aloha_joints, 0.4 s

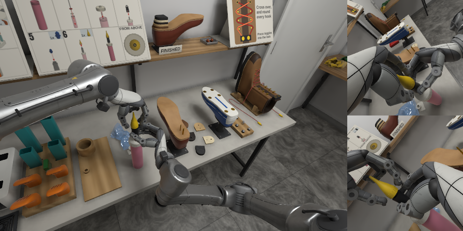R joints 31 16 -52 118 -41 -75 151, 625 9 218, 76 65 -4, 65 -76 0, 20, tips 15 30 134, 25 67 135, 7 67 135, -11 67 131. L joints 101 51 -80 99 118 -54 -18, 630 14 258, -1 2 -100, -13 99 2, 35, tips 14 -25 134, 25 -76 136, 7 -76 136, -11 -44 71. Torso joints 626. Base. Camera 176 118 713, 64 -37 -67, -44 -89 7
[1.758, 0.889, -1.393, 1.734, 2.064, -0.940, -0.306, 0.33, 0.014, -0.025, 0.134, 0.025, -0.076, 0.136, 0.007, -0.076, 0.136, -0.011, -0.044, 0.071, 0.549, 0.284, -0.908, 2.052, -0.715, -1.312, 2.627, 0.20, 0.015, 0.030, 0.134, 0.025, 0.067, 0.135, 0.007, 0.067, 0.135, -0.011, 0.067, 0.131, 0.626, 0.000, 0.000, 0.000]

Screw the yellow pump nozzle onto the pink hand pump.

[1.995, 0.936, -1.771, 2.019, 1.431, -0.719, 0.936, 0.34, 0.015, -0.025, 0.134, 0.025, -0.076, 0.136, 0.007, -0.076, 0.136, -0.011, -0.044, 0.071, 0.548, 0.284, -0.908, 2.049, -0.716, -1.310, 2.629, 0.05, 0.020, 0.059, 0.124, 0.023, 0.052, 0.130, 0.006, 0.055, 0.130, -0.011, 0.062, 0.130, 0.627, 0.000, 0.000, 0.000]
